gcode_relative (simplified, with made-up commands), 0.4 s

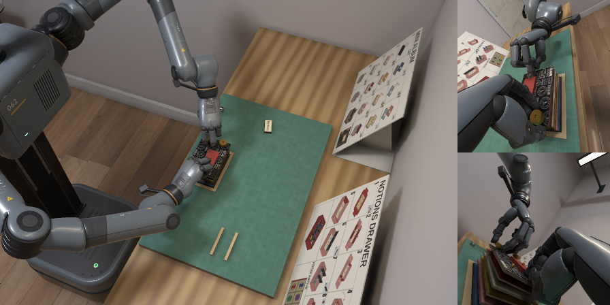R 571 111 90, 27 76 -59, 20 55 81, 0, tips 23 44 80, 23 37 118, 6 44 75, -13 41 66. L 530 217 94, 0 1 -100, -55 83 1, 29, tips 17 -24 123, 26 -69 125, 6 -69 125, -13 -40 66. Base. Camera 920 -566 1205, -22 55 -81, 93 38 0

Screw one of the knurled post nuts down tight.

T1 G91 G1 X0.0 Y0.0 Z0.0 A0.0 B0.0 C0.0 S0.5
T2 G91 G1 X-0.9 Y-0.5 Z0.3 A0.0 B-0.1 C23.1 S28.6
